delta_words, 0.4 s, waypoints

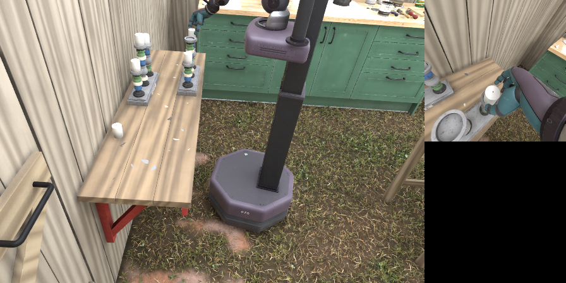R -69 573 1605, -35 91 -19, -48 0 88, 37, tips 15 11 124, 15 82 126, 6 44 72, -10 41 63, -21 39 57. Base. Camera 1625, 4 64 77, 100 -6 0

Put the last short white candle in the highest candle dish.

R left 40 up 30 near 40 open 1t500500500i499500500m500499502r500500503l500500501 B500500500
